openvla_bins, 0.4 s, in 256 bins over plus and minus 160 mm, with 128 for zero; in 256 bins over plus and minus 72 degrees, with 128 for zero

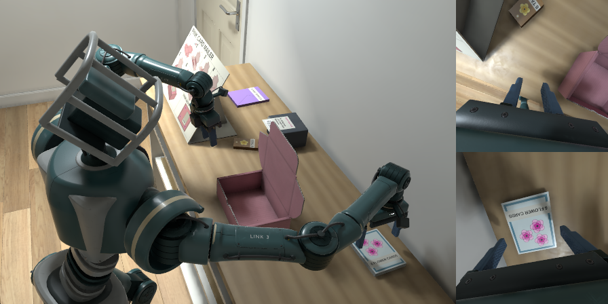R 412 235 1233, -1 82 57, -93 20 -31, 110. L -59 -43 1432, 11 72 69, 53 54 -65, 39. Base. Camera 989, 4 -78 -62

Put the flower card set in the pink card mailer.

129 151 140 128 127 128 255 128 128 128 128 128 128 90 128 128 128
